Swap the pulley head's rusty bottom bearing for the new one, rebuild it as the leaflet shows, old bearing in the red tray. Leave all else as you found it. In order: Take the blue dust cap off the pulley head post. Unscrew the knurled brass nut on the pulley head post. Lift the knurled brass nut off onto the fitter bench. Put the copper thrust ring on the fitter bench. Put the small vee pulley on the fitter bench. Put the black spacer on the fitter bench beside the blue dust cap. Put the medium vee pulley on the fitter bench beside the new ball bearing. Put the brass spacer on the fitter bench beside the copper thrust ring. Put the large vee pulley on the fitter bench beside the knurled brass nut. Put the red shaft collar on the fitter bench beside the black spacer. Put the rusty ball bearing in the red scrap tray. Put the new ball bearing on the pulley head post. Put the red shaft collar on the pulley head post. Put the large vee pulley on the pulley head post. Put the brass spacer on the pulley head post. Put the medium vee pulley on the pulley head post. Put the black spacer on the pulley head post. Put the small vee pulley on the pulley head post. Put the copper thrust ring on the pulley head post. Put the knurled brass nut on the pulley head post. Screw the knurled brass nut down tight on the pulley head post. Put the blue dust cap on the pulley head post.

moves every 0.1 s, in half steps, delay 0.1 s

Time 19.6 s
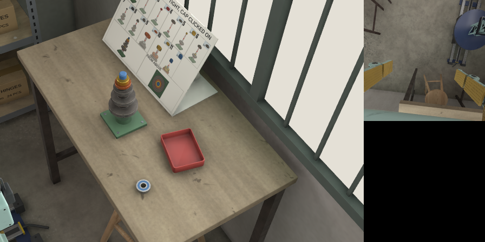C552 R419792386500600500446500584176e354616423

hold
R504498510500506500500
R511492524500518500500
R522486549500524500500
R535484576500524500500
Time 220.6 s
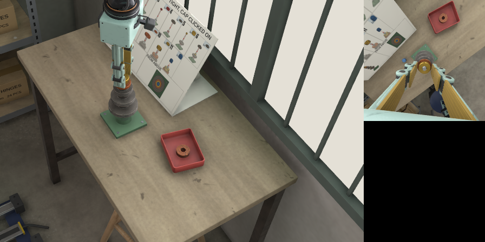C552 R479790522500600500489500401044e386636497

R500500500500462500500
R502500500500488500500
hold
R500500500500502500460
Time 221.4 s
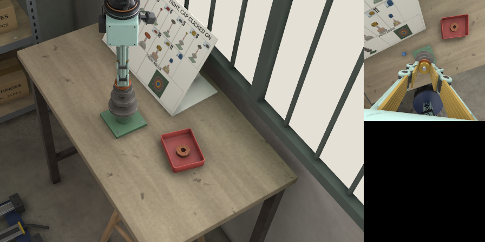C552 R479790522500600500507500400035e386636497

R500500500500500500490
R500500500500510500490
R500500500500542500500
R500500500500570500500
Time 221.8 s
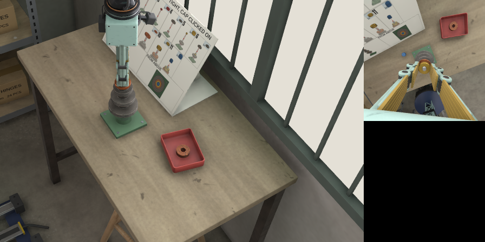C552 R479790522500600500492500400035e386636497

R500500500500578500500
R500500500500578500500
R500500500500580500500
R500500500500580500500
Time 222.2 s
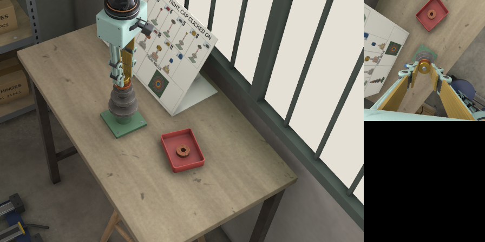C552 R479790522500600500436500423035e386636497

R500500500500580500500
R500500500500580500500
R500500500500580500500
R500500500500580500500
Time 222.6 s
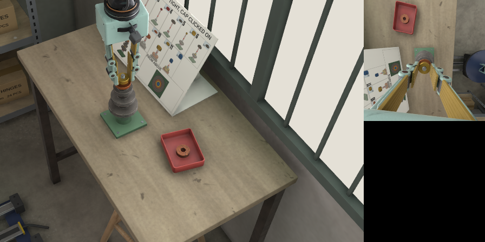C552 R479790522500600500403500475035e386636497

R500500500500580500500
R500500500500578500500
R500500500500578500500
R500500500500580500500
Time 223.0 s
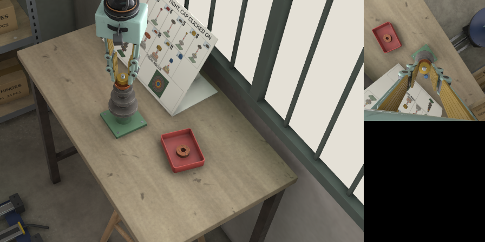C552 R479790522500600500406500535035e386636497

R500500500500580500500
R500500500500580500500
R500500500500580500500
R500500500500580500500
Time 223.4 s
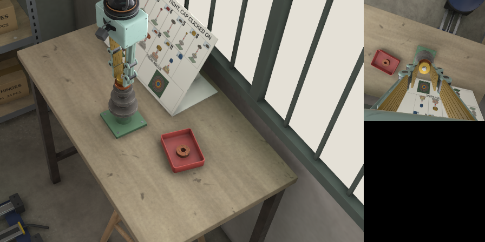C552 R479790522500600500445500583035e386636497

R500500500500580500500
R500500500500580500500
R500500500500580500500
R500500500500580500500
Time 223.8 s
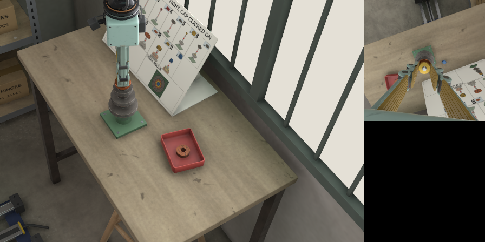C552 R479790522500600500504500600035e386636498

R500500500500578500500
R500500500500578500500
R500500500500580500500
R500500500500580500500
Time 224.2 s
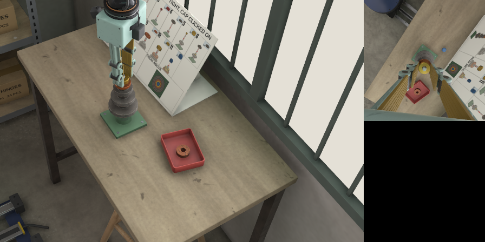C552 R479790522500600500561500579035e386636498

R500500500500580500500
R500500500500580500500
R500500500500580500500
R500500500500580500500
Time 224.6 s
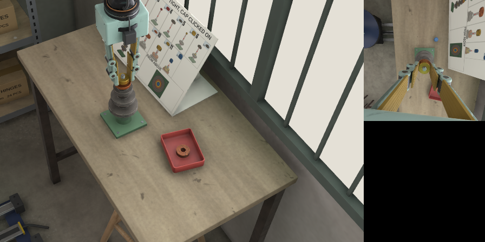C552 R479790522500600500596500529035e386636498

R500500500500580500500
R500500500500580500500
R500500500500578500500
R500500500500578500500
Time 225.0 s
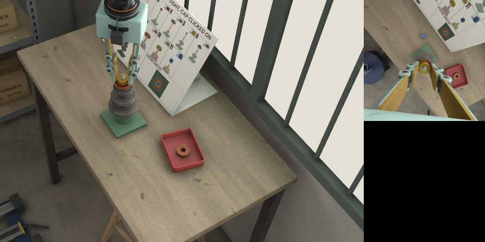C552 R479790522500600500595500468035e387636498

R500500500500580500500
R500500500500580500500
R500500500500580500500
R500500500500564500500
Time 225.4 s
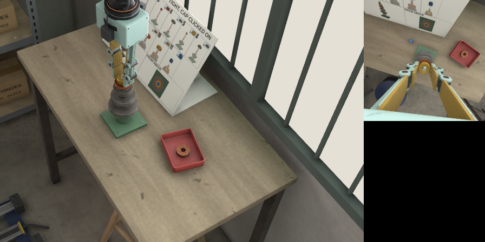C552 R479790522500600500559500419035e387637498

R500500500500532500500
hold
hold
R500500500500500500510
R500500500500500500509
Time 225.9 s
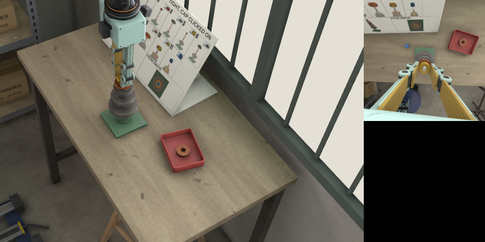C552 R479790522500600500546500411035e387637498

hold
hold
R500500500500496500500
R500500500500468500500
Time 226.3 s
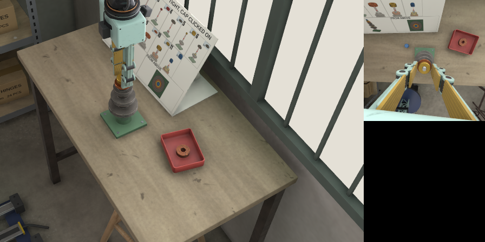C552 R479790522500600500547500412044e387637498

R500500500500436500500
R500500500500422500500
R500500500500420500500
R500500500500420500500
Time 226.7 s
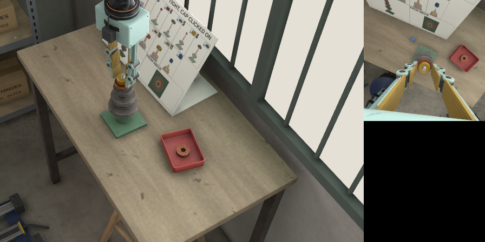C552 R479790522500600500582500443044e387637498

R500500500500422500500
R500500500500422500500
R500500500500420500500
R500500500500420500500
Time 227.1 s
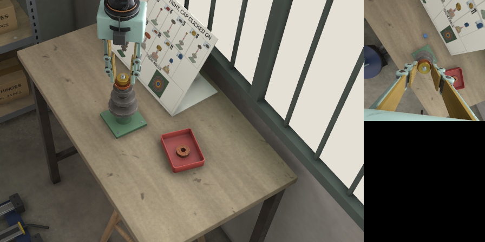C552 R479790522500600500600500509044e387636498

R500500500500420500500
R498500500500420500500
R498500500500422500500
R500500500500420500500
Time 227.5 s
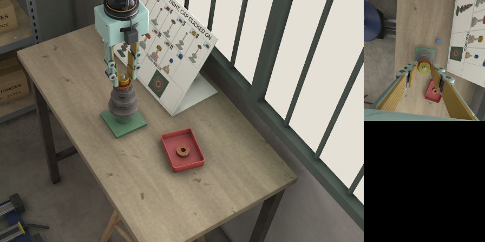C552 R479790522500600500576500565044e386636498

R500500500500420502500
R500500500500422502500
R500500500500422500500
R500500500500420500500
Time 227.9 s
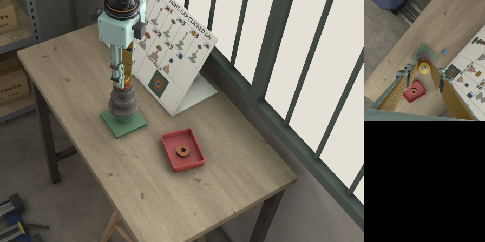C552 R479790522500600500524500597044e387636498

R500500500500420500500
R502502500500420500500
R500500500500420500500
R500500500500422500500
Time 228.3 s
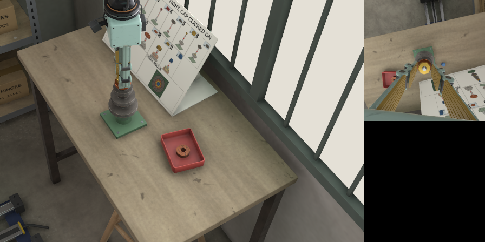C552 R479790522500600500462500593044e387637498

R500500500500422500500
R500500500500420500500
R500500500500420500500
R500500500500420500500
